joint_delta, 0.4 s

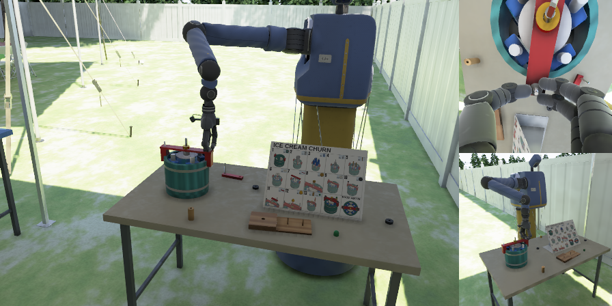R joints 103 61 -119 97 -72 3 -58, 730 -524 220, 0 -1 -100, -100 -7 1, 10, tips 0 -18 159, 15 15 160, -15 13 160. Torso joints 783. Base. Camera 2317 -8 822, -91 -24 -35, -26 97 1

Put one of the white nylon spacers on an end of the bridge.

R500500500499500500500511t500495500i500506500m500507500 B500500500
